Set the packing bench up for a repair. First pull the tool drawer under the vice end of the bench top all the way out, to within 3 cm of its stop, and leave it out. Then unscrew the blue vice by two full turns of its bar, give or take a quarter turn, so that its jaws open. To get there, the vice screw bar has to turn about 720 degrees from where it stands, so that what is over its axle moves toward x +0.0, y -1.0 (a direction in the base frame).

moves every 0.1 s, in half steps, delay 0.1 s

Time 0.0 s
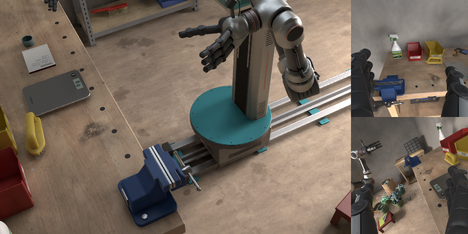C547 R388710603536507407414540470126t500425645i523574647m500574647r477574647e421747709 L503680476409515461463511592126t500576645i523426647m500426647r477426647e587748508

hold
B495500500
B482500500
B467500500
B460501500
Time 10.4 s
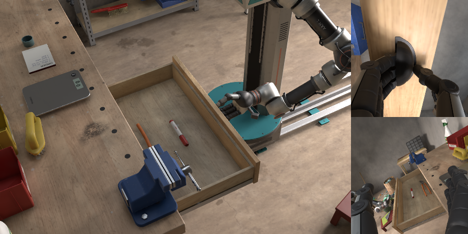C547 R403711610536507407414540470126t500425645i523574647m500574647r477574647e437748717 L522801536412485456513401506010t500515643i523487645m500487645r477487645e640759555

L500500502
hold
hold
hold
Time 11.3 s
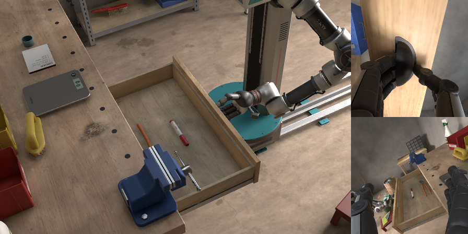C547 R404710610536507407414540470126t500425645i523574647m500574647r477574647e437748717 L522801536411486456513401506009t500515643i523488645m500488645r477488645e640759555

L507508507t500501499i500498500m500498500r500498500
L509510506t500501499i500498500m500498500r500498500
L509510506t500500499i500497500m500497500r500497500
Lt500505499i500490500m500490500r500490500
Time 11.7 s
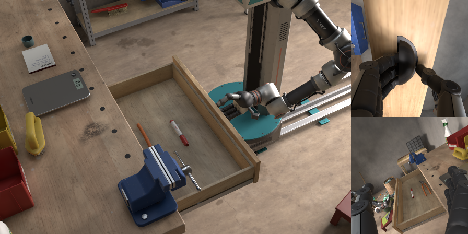C547 R403710610536507407414540470126t500425645i523574647m500574647r477574647e437748717 L523802536411486456513401506018t500521645i523485645m500485645r477485645e640759555

Lt500511500i500483501m500483501r500483501
Lt500511499i500487501m500487501r500486501
Lt500509500r500493501
L504500501t500503500
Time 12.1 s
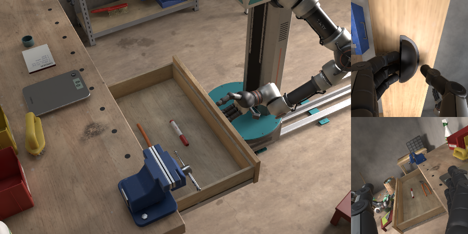C547 R404710610536507407414540470126t500425645i523574647m500574647r477574647e437748717 L524803537411486456513401506041t500531645i523472646m500472646r477472646e640759556

L518498507t500505500i500494500m500494500r500494500
L528494511498500498500t500509500i500488500m500488500r500488500
L533476512491494497500t500515500i500484500m500484500r500484500
L532454510482486499500t500518500i500482500m500482500r500482500
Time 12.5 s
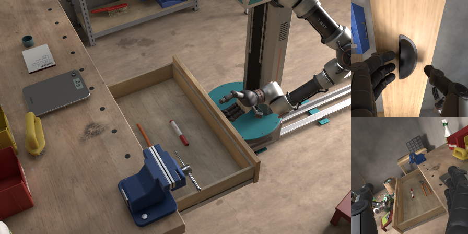C547 R404710610536507407414540470126t500425645i523574647m500574647r477574647e437748717 L527803538411486456512401507055t500537645i523465647m500465646r477465647e642757556

L518428507473478497500t500519500i500482500m500482500r500482500
L502408498465472496500t500517500i500483500m500482500r500483500
L494402491461472497500t500520500i500482500m500486500r500486500
L489400482460472495500t500518500i500485500m500484500r500484500
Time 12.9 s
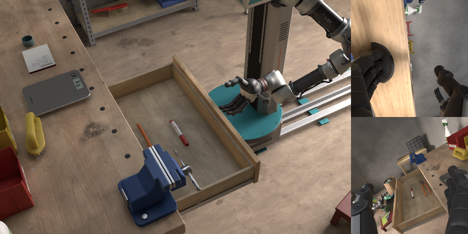C547 R404710610536507407414540470126t500425645i523574647m500574647r477574647e437748717 L532788539418480446506404527097t500557645i523443647m500442647r477440646e649754565

L485410462459476487500t500513500i500490500
L480418437460482483500t500506500i500495500r500507506
L475442419467492476500t500503500r500510506
L477464409474500466500r500505502
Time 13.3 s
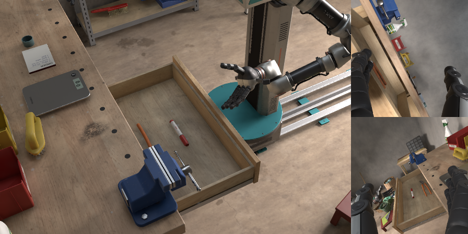C547 R404710610536507407414540470126t500425645i523574647m500574647r477574647e437748717 L529768531425472440489416553126t500575645i523426647m500426647r477421645e650755571

L480480402479504463500
L480488400483506462500
L478490400485506460500t500499500
L478490400486506458500
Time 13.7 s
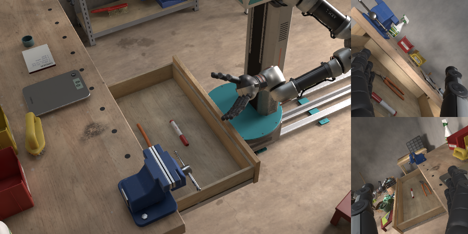C547 R404710610536507407414540470126t500425645i523574647m500574647r477574647e437748717 L524762510418483446470432567126t500576645i523426647m500426647r477427647e650747557

L477492398486506458500
L477492398487504460500
L479490398487504460500
L480490400485504460500e467490453
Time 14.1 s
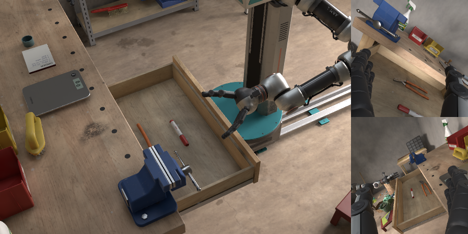C547 R404710610536507407414540470126t500425645i523574647m500574647r477574647e437748717 L518760488413503451456452576126t500575645i523426647m500426647r477426647e646737541

L480490400484502458500e457542477
L483490397486498458500e449552477
L486490399491492459500
L488490403491486461500
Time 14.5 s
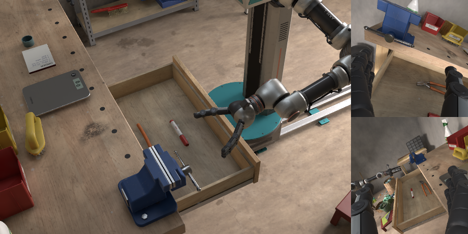C547 R404710610536507407414540470126t500425645i523574647m500574647r477574647e437748717 L513758467416524452447477581126t500575645i523426647m500426647r477426647e637739532

L494490420494478467500
L499492441497472474500
L503490459499474482500
L501494471498480488500
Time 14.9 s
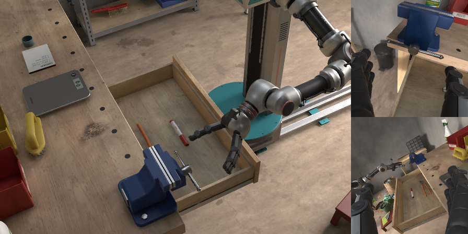C547 R404710610536507407414540470126t500425645i523574647m500574647r477574647e437748717 L512757449432541439432495573126t500575645i523426647m500426647r477426647e626739522

L501498486499488494500
hold
L500500500
hold
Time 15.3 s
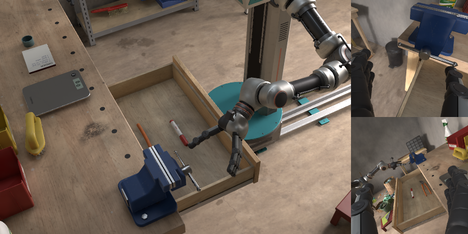C547 R404710610536507407414540470126t500425645i523574647m500574647r477574647e437748717 L513756445440544433425500566126t500575645i523426647m500426647r477426647e622739520

L496500499
L478500490
L458498479500502498500
L451498476
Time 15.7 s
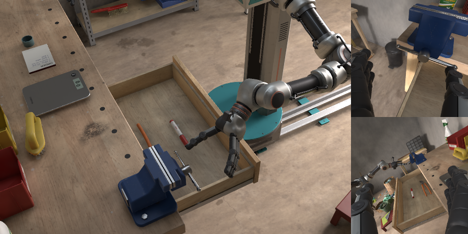C547 R404710610536507407414540470126t500425645i523574647m500574647r477574647e437748717 L509756443440544433425500566126t500575645i523426647m500426647r477426647e620738519

L455502478
L465508486
L477514496
L488524502
